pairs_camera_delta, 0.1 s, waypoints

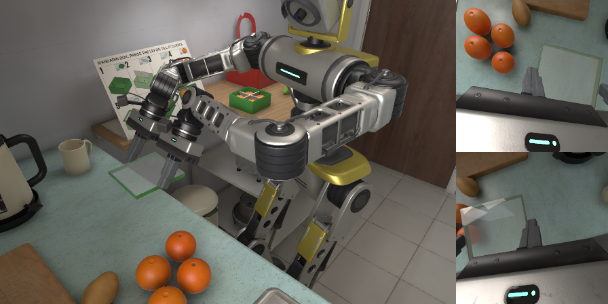R -259 15 900, -44 89 11, -67 -41 62, 0. L -152 74 803, -39 92 6, -70 -34 63, 0. Base. Camera 632, 0 -86 -51

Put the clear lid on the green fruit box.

R: position x=+7 y=+3 z=-6 rotation rx=-1.3 ry=-1.5 rz=-1.9 | L: position x=-4 y=-5 z=+6 rotation rx=+1.1 ry=+0.0 rz=+1.2 | base forward=-13 left=+1 turn_left=-2.6
